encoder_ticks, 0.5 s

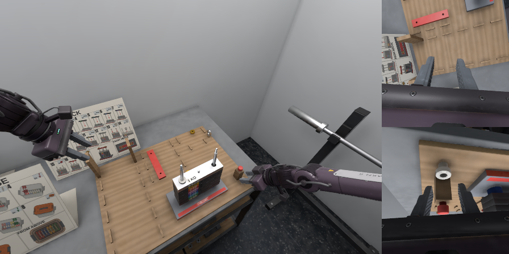R joints 74 68 -122 96 -7 1 72, 497 -284 70, 47 40 -79, -64 76 0, 42. L joints 122 76 -112 113 -74 18 45, 469 293 357, 21 -32 -92, -98 -12 -18, 37. Torso joints 836. Base. Camera 137 -6 760, 71 -5 -70, -7 -100 0
2891,2823,662,3144,1965,2055,2869,42,3439,2917,773,3330,1206,2250,2562,37,836,0,0,2048

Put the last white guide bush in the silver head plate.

2842,2784,663,3092,2010,2058,2864,2,3440,2918,773,3331,1206,2250,2562,37,836,0,0,2048
